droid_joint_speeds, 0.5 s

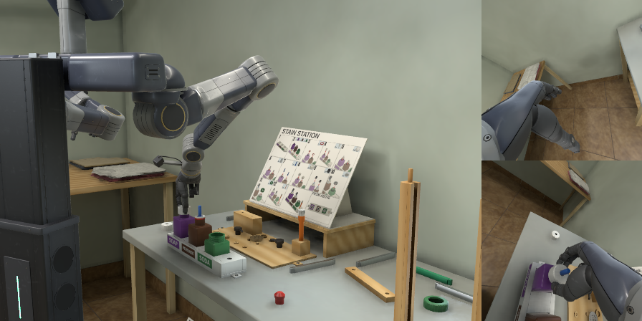R joints 23 104 -131 106 40 -25 80, 450 -30 132, 0 0 -100, 74 67 0, 33, tips 15 23 124, 24 70 125, 6 72 125, -10 40 63, -21 39 57. L joints 3 81 61 78 -37 -102 -63, 543 458 328, 0 0 -100, -100 0 0, 96, tips 15 12 123, 21 -106 124, 4 -106 125, -13 -107 122, -28 -104 102. Torso joints 640. Base. Camera -936 -930 564, 88 44 -17, 45 -89 0

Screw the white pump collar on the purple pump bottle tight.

[-0.34, -0.39, 0.37, -0.03, 0.18, -1.61, 1.22, 0.81, 0.001, 0.014, -0.005, -0.001, -0.008, -0.003, -0.001, -0.008, -0.003, 0.000, 0.000, -0.008, 0.000, 0.001, -0.005, 0.00, 0.00, 0.00, 0.00, 0.00, 0.01, 0.00, 0.00, 0.000, 0.000, 0.000, 0.000, 0.000, 0.000, 0.000, 0.000, 0.000, 0.000, 0.000, 0.000, 0.000, 0.000, 0.000, 0.002, 0.000, 0.000, 0.000]
